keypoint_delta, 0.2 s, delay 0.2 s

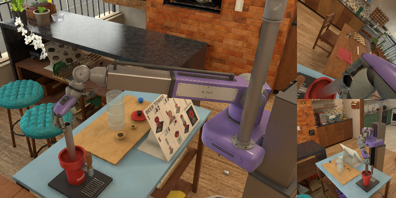R -332 764 964, 1 100 0, -71 1 -70, 26, tips 13 26 121, 22 67 123, 4 68 122, -13 61 120, -28 63 108. Base. Camera 1096, 0 54 84, 100 -1 0

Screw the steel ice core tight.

R499500499497500467500500533t505521493i499483496m500497500r500500500l500500500 B500500500
